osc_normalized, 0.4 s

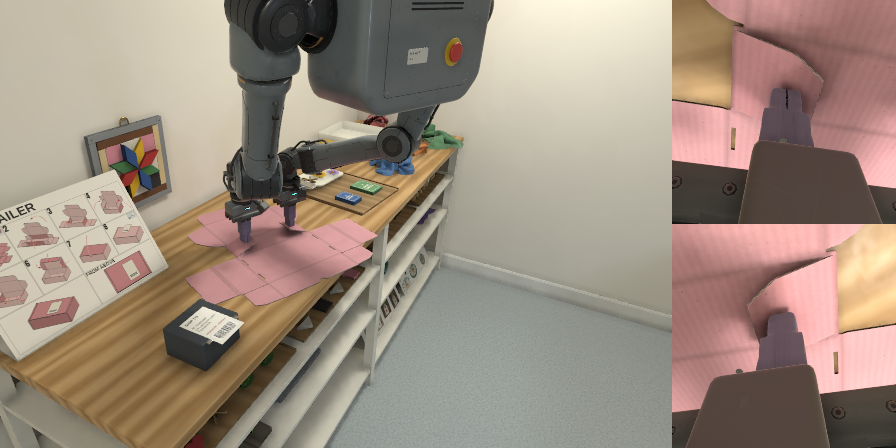R 470 -90 881, 0 0 -100, 0 -100 0, 0. L 469 76 880, 0 0 -100, -1 -100 0, 0. Base. Camera -616 671 1586, 66 -58 -47, -65 -76 3

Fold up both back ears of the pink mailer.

[-0.397, -0.233, 0.175, 0.000, 0.000, 0.000, 0.98, -0.399, 0.232, 0.180, 0.000, 0.000, 0.000, 0.89, 0.000, 0.000, 0.000]
